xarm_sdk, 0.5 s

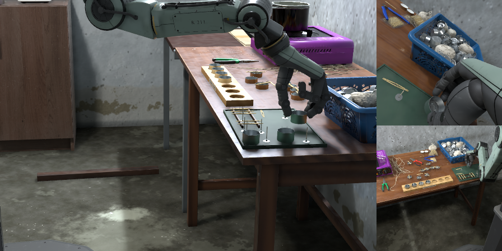R 679 -239 51, 0 0 -100, 100 -10 0, 32, tips 20 29 148, 31 81 150, 8 81 150, -13 50 73. Camera 128 -1586 480, 19 93 -31, 98 -20 1
arm.set_servo_cartesian([678.5, -238.8, 51.4, -180.0, 0.0, 84.4])
arm.set_gripper_position(239)
arm.move_thumb(19.5, 29.2, 148.5)
arm.move_index(30.7, 80.7, 150.1)
arm.move_middle(7.7, 80.8, 149.7)
arm.move_ring(-13.4, 49.6, 73.4)

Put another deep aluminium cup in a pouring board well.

arm.set_servo_cartesian([665.3, -173.5, 88.1, -179.9, 0.0, 84.5])
arm.set_gripper_position(130)
arm.move_thumb(19.5, 33.3, 147.8)
arm.move_index(30.5, 79.7, 149.7)
arm.move_middle(7.6, 78.5, 149.0)
arm.move_ring(-13.4, 49.6, 73.3)
